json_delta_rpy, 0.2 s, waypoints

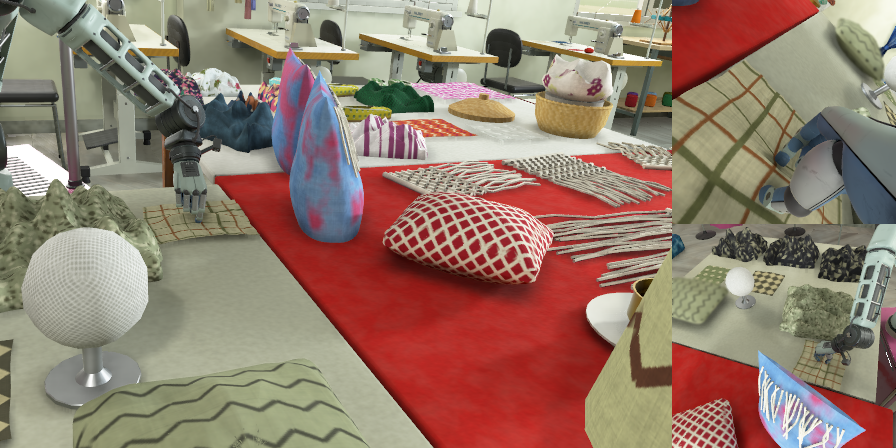R 757 221 12, 0 0 -100, 94 -33 0, 13, tips 12 18 104, 14 50 103, 6 36 60, -8 34 54, -18 33 49. Camera 1865 -458 542, -66 65 -38, 67 73 9

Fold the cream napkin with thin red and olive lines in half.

{"arm": {"position": {"x": 0.6, "y": -0.8, "z": -3.6}, "rotation": {"roll": -0.1, "pitch": -0.1, "yaw": -0.1}, "grip": 0.00, "thumb": {"thumb_x": 2.0, "thumb_y": 16.0, "thumb_z": -3.0}, "index": {"index_x": 2.0, "index_y": -11.0, "index_z": -3.0}, "middle": {"middle_x": 0.0, "middle_y": 0.0, "middle_z": -3.0}, "ring": {"ring_x": 0.0, "ring_y": 0.0, "ring_z": -2.0}, "little": {"little_x": 1.0, "little_y": 0.0, "little_z": -2.0}}}
